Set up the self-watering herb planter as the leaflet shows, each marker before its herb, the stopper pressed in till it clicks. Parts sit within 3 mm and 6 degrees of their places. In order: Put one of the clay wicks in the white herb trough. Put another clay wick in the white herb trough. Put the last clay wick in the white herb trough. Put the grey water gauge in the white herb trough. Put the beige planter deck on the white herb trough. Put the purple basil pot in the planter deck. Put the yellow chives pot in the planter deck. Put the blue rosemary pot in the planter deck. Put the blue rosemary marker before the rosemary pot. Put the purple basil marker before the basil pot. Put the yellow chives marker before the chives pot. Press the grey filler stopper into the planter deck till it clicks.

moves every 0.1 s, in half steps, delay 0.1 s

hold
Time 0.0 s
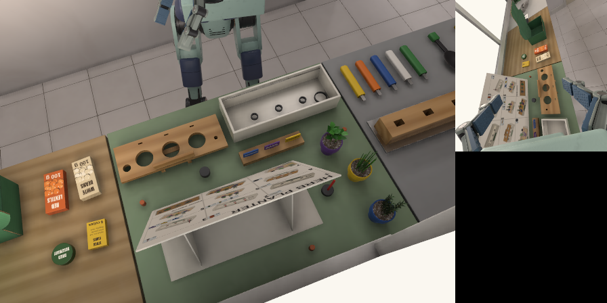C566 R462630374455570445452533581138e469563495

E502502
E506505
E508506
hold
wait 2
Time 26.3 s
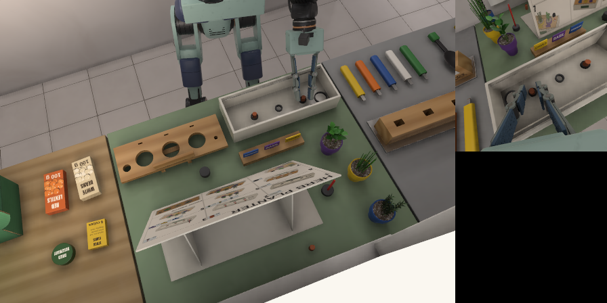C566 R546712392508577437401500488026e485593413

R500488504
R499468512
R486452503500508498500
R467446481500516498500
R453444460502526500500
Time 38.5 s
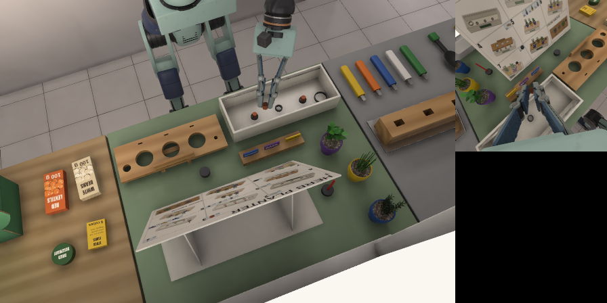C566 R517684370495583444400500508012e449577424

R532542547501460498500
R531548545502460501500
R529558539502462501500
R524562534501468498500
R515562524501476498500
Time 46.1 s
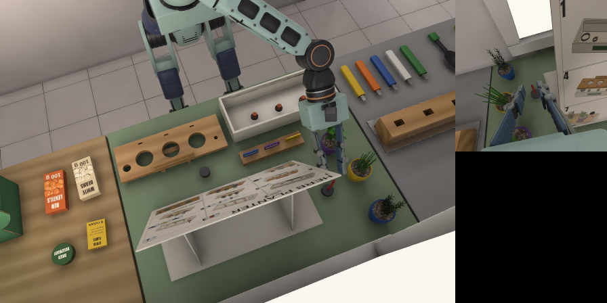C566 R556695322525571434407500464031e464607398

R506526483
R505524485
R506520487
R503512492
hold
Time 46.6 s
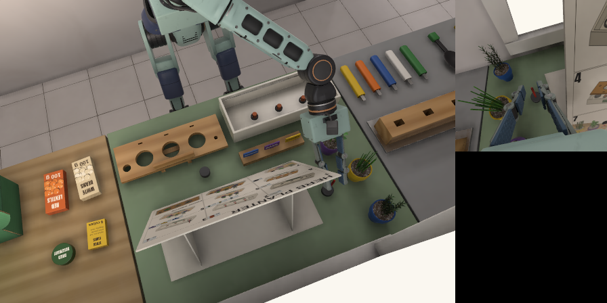C566 R557700319525571434407500464031e466612395

hold
hold
R500500500500500500468
hold
hold
hold
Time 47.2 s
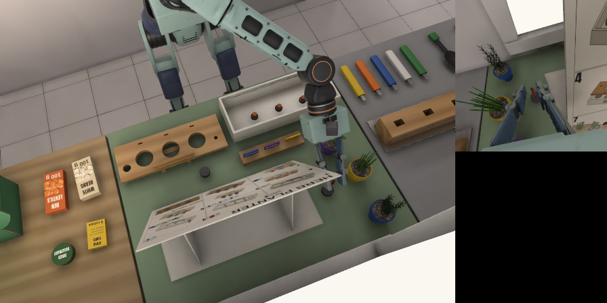C566 R557700319525571434407500464015e466612395

hold
hold
hold
hold
R500480500
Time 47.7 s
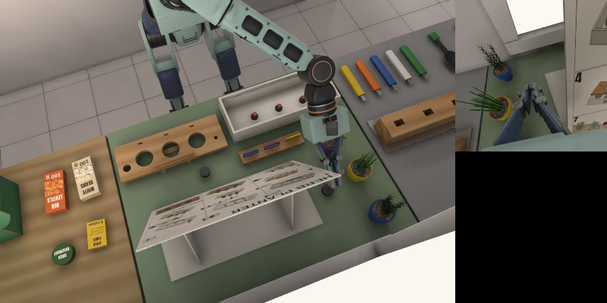C566 R557700319525571434407500464004e466612395

R499456502
R495434515502496501500
R490426528502492501500
R488418542500488500500
R486412552500486500500e451438538
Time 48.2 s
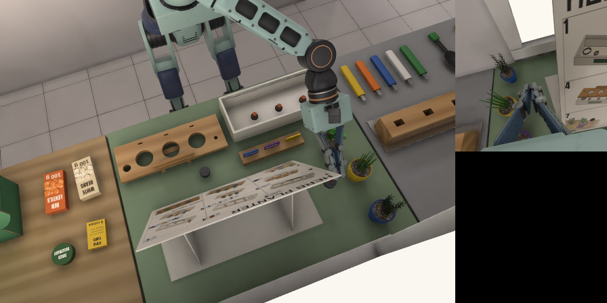C566 R555683324529570435409500459004e459600401

R486416561502486501500
R487420568502484501500
R492430578502482501500
R496442585502484501500
R501454596502484501500e465454552
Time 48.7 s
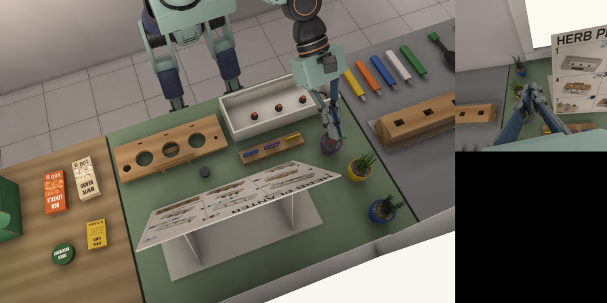C566 R552664342537570440415500447004e447584415

R505466601502484501500
R509478603502484501500
R514488606502484501500
R517504603502484501500
R519520599502486501500e503482535
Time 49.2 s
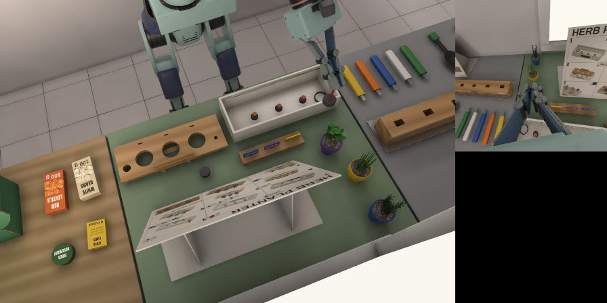C566 R554657372546571446425500434004e443574429

R519540593503488499500e515488524
R519560580501488498500e525496507
R515580560500488500500e531510477
R512594546502490501500e533530446
R507596528502492501500e527546427
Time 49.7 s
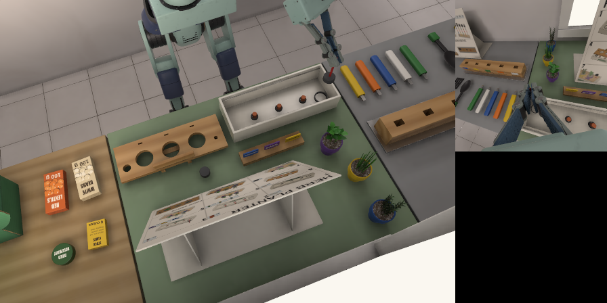C566 R558673391551571451431500427004e450575427

R503592516500494500500e525558422
R502572507500496500500e520552435
R501552504e514538454
R499528502e508520477
Re500506494
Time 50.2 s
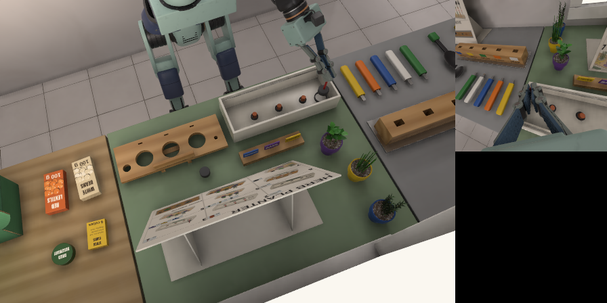C566 R559693394553571453434500425004e455587412

R498498499500500500500
hold
R500500500
R500506500
R500510500
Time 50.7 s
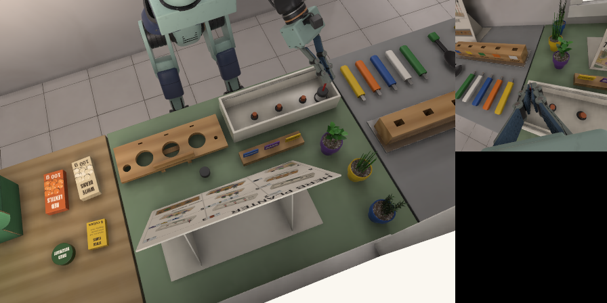C566 R559693394553571453434500425004e455587412

R499510497
R498512499
R500512500
R502510501
R500510500
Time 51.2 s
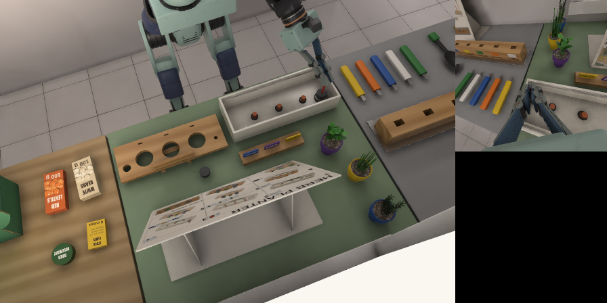C566 R558696394553571453434500425004e456590409

R500510500
R500510500
R500508500
hold
hold
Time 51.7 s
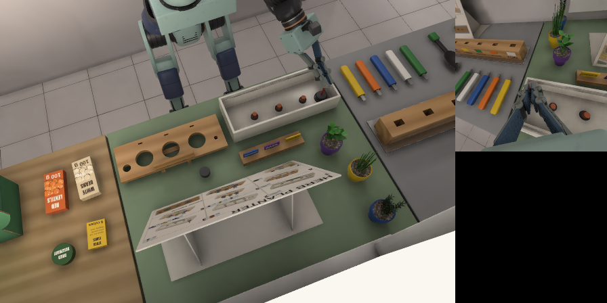C566 R558698394553571453434500425004e457592408

R500500500500500500540
R500500500500500500540
R500500500500500500540
R500498500500500500540
R500498500500500500540
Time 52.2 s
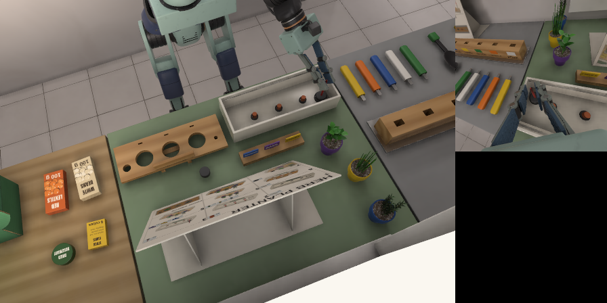C566 R558698394553571453434500425034e457592408

R500500500500500500540
R500500500500500500540
R500500500500500500540
R500500500500500500540
R500500500500500500535
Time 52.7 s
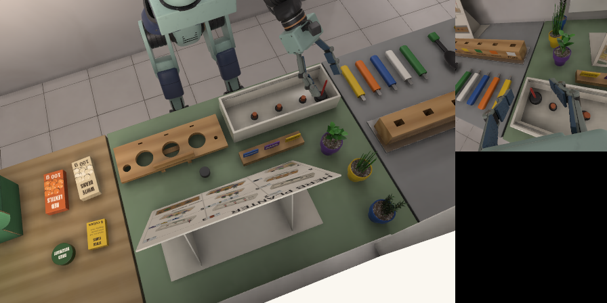C566 R558698394553571453434500425105e457592408

hold
hold
hold
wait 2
R494488506
R485474512
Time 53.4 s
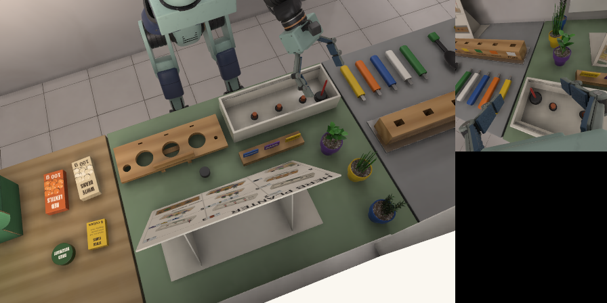C566 R558697394553571453434500425133e456591409

R472468507
R460472495500502500500
R441482474502504501500
R425492453502508501500
R414498441502510501500
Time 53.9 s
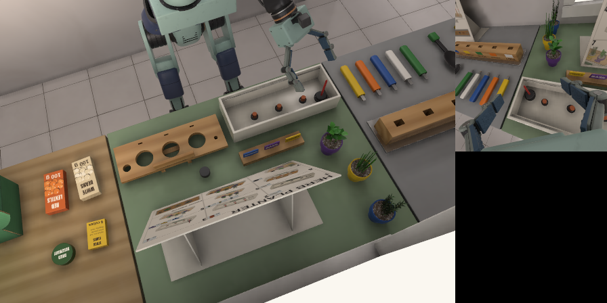C566 R545691390551571452432500427133e444582418

R415500439502510501500
R413502439502512501500e442492522
R415502439501514503500e449494520
R414504441501514503500
R414506443502514501500
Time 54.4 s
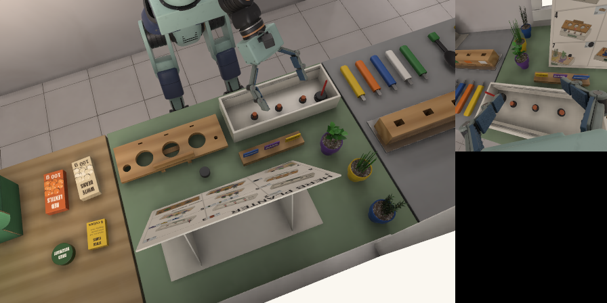C566 R522692373545573448424501435133e428580424

R411510446504514501500
R407512451503516503500
R405512461501516503500
R400514466501516503500
R397514473501516503500
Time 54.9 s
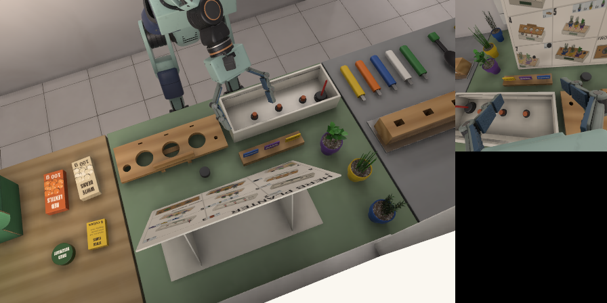C566 R496695360537574444416501446133e417580430

R398512478501516503500
R398512482502514501500
R396514481502514501500
R398514484501512503500
R395512485503512503500
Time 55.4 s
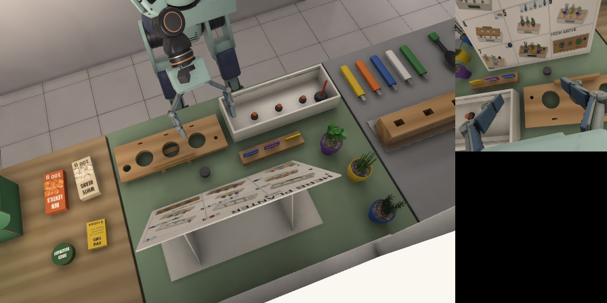C566 R471698355529576441410501456133e405582439

R400512485501512503500
R408514485501510503500
R425516489502506501500
R448516491502504501500
R472512495
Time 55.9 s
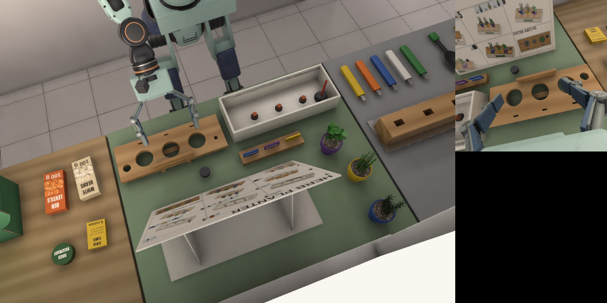C566 R447702351524577441407501463133e399584444

R492504497
hold
hold
R503518497
R506536494497500501500
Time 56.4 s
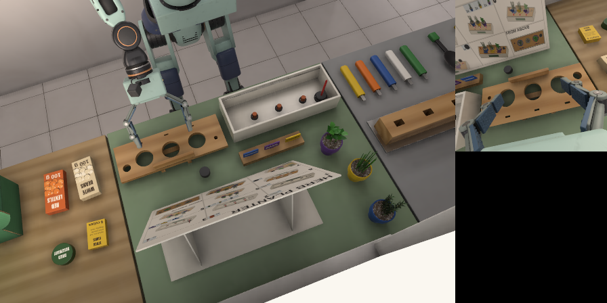C566 R445703350523577441407500464133e397585442

R505542491
R505536491
R506532489
R503528491
R501518496
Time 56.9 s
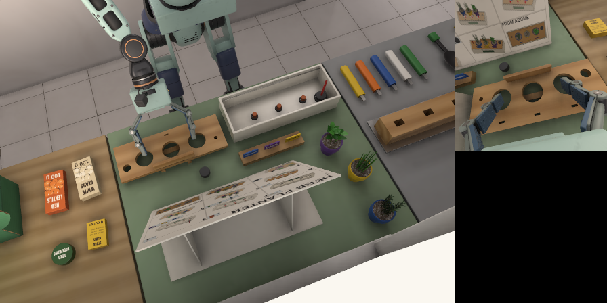C566 R447713347523576440407500464133e390596435

R501506498
hold
hold
R500500500500500500463
hold
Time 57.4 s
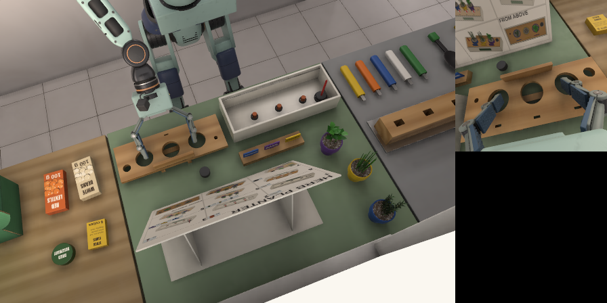C566 R447715347523576440407500464133e389597434

hold
hold
hold
hold
hold
